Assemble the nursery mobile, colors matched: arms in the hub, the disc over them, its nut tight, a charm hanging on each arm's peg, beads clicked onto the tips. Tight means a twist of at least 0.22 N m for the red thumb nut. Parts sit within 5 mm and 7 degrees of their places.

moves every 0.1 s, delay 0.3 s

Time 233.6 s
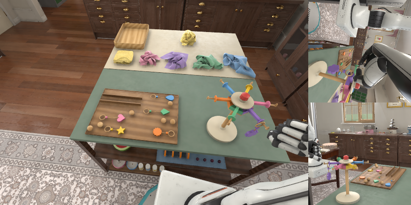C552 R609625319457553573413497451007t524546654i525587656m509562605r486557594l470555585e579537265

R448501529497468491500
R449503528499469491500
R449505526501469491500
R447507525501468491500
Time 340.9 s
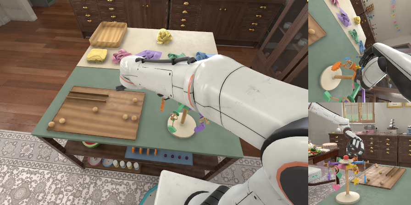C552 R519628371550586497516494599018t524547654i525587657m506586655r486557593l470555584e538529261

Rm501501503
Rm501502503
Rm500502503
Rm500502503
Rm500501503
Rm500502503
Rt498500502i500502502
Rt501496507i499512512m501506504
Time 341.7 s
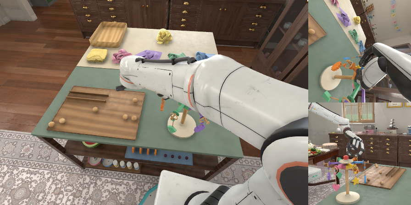C552 R519628371550586497516494599021t524547655i525586657m506592665r486557593l470555584e538529261

Rt500474520i498531521m501520509
Rt499456520i501548517m501531509
Rt498449510i506542506m502536507
Ri507527498m502530502
Rt499483498i507511499m502522500
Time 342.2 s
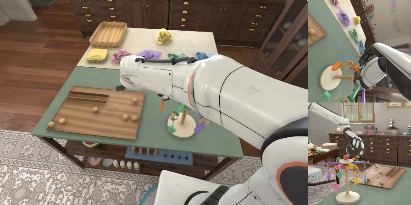C552 R519628371550586497516494599060t524529671i524611676m506609675r486557593l470555584e538529261

Ri504504500
Ri502501500
hold
R497498499500500501500t500503501i500495501m500495500
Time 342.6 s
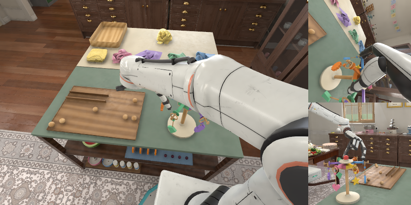C552 R519628371550586497516494599136t521485675i532647678m508647678r486557593l470555584e538529261

R486493499500499501500t500509501i500488501m500490500
R472489499500497502500t500514501i500487500m500489499
R457491497499493504500t500512500i500490499m500489499
R447496496497491506500t500510500i500489500m500488500
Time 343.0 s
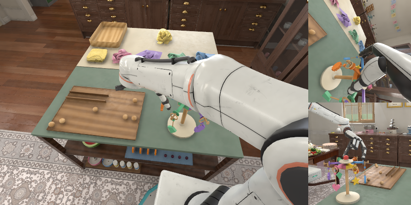C552 R517627371550587497516494599136t521487676i533644678m509646678r486557593l470555584e538529261

R444503495496489507500t500512500i500487500m500487501
R444509496496489507500t500513500i500487500m500488500
R444513496496489507500t500511500i500488500m500488500
R444517497495488507500t500510500i500488500m501488500
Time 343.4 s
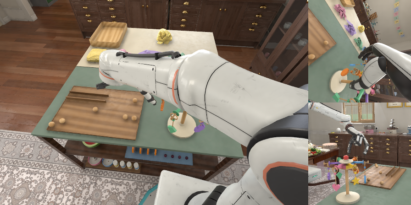C552 R497624371545589500506497600104t521503677i533627678m508630678r486557593l470555584e535529263

R446521499495489508500t500510500i500488500m501488500
R446524500495489508500t500510500i500488500m500488500
R448525501495489507500t500509500i500490500m500488500
R448527503495490506500t500510500i500495500m500494500
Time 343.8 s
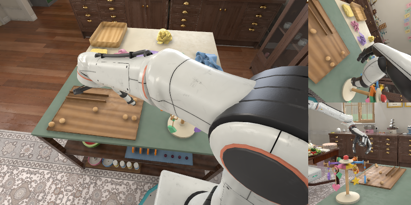C552 R472630370537593501488504599072t521518677i533610678m509614678r486557593l470555584e528531268

R448528504496491506500t500509500i500497500m500495500
R448528504496491507500t500502499i500497499
R448527504497490507500t500499500i500499500m500499500
R448525504498490507500t500502500m500499500
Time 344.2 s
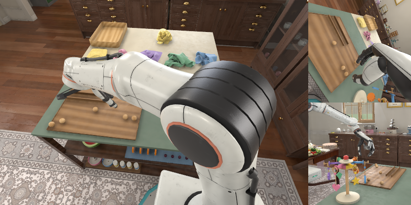C552 R448641371531595498473510596048t521531677i533599678m509601678r486557593l470555584e517536277

R447524502499491508500t501512498i500496499m500495498r499500498l500501498
R446524502500491508500t500503500i501500500m500499500r499500500l501500500
R446522501500490508500r500500501l500500501
R446521500500490509500i500503501
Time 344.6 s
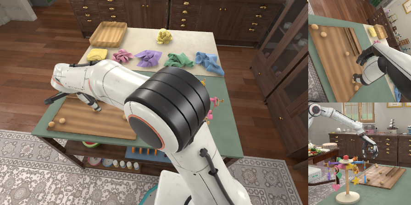C552 R425653373524597497459513590043t521534676i533597678m509599678r486557593l470555584e504545285

R446520498501490510500
R446521497501490510500
R448522497500490510500
R452524498500491509500
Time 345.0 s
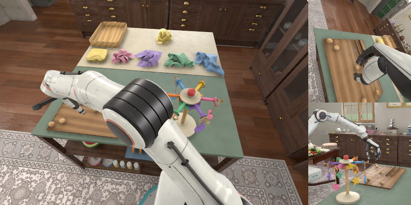C552 R400662374515599499445509583041t521536676i534598678m509598678r486557594l469556585e493556291

R461524498501493508500
R471522499500495506500
R482518500500497505500
R490513501
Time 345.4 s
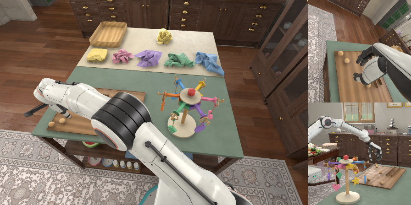C552 R378672373505600500433503574041t521535677i533598678m509598678r486557594l469556585e482569295

R497507500
hold
hold
hold
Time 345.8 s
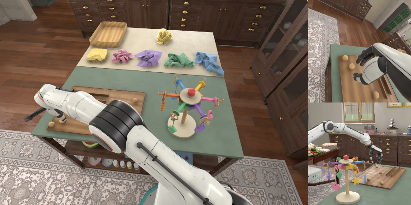C552 R370679372500600500430500571041t521535677i533598678m509598678r486557594l469556585e478578297

hold
hold
hold
hold
hold
